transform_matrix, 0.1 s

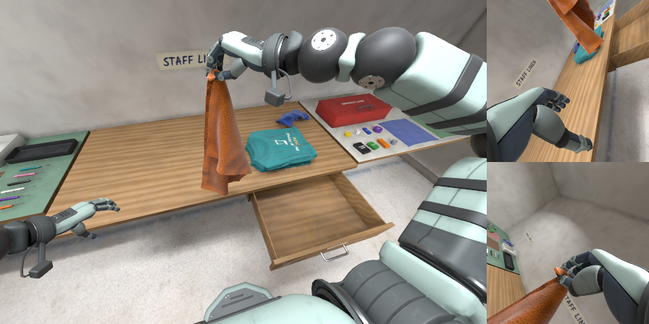R 497 -57 1392, 48 51 -71, 48 52 71, 0, tips 15 39 102, 22 48 105, 3 48 105, -10 44 102. L 420 322 1053, 15 -11 -98, -77 61 -19, 71, tips 12 2 104, 18 -81 106, 3 -81 105, -11 -81 102. Base. Head -15 48. Camera 129 -16 1529, 64 -18 -74, -26 -97 0
right matrix: -0.730 0.482 0.485 0.497 0.684 0.518 0.514 -0.057 -0.003 0.707 -0.708 1.392; gripper: 0.000; thumb: 0.015 0.039 0.102; index: 0.022 0.048 0.105; middle: 0.003 0.048 0.105; ring: -0.010 0.044 0.102
left matrix: -0.623 -0.768 0.150 0.420 -0.782 0.613 -0.109 0.322 -0.008 -0.185 -0.983 1.053; gripper: 0.071; thumb: 0.012 0.002 0.104; index: 0.018 -0.081 0.106; middle: 0.003 -0.081 0.105; ring: -0.011 -0.081 0.102
base: 0.000 0.000 0.000
head: -0.263 0.838

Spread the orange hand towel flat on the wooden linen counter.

right matrix: -0.730 0.482 0.485 0.497 0.684 0.517 0.515 -0.059 -0.002 0.707 -0.707 1.392; thumb: 0.017 0.058 0.091; index: 0.017 0.033 0.098; middle: 0.003 0.041 0.102
left matrix: -0.623 -0.768 0.150 0.420 -0.782 0.613 -0.108 0.321 -0.009 -0.184 -0.983 1.054; gripper: 0.070
base: 0.000 0.039 0.000
head: -0.264 0.835
